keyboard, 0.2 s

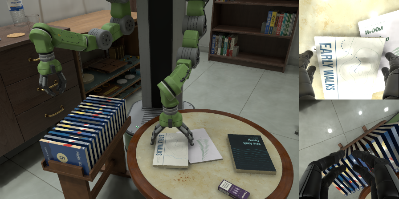R -440 487 980, 0 100 0, 78 0 62, 14, tips 18 -16 146, 18 15 146, -18 15 147, -18 -15 147. L 72 668 828, 5 100 0, 99 -5 -13, 126, tips 18 83 142, 18 -83 141, -18 -83 141, -18 83 141. Base. Camera 1150, -2 49 87, 100 4 0

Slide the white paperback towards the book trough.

L> d1 f2 thumb 0 -6 4 index 0 8 4 middle 0 8 4 ring 0 -8 4
